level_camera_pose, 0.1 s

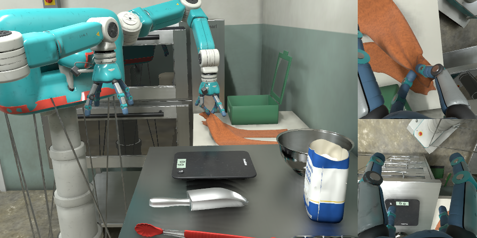R -207 240 930, 0 100 0, 71 0 70, 126, tips 0 -73 123, 72 0 123, 0 72 123, -72 0 123. L 107 370 1279, 0 100 0, -88 -1 -47, 2, tips 0 5 122, 98 0 106, 0 -10 123, -98 0 106. Base. Camera 460, -1 29 96, 100 4 0
R448560483500600500571500570126t500500500i500500500m500500500r500500500 L527592570500600500412499453002t500500500i500500500m500500500r500500500 B500500500

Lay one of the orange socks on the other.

L528588578500600500408500460000t500493496i501500500m500512493
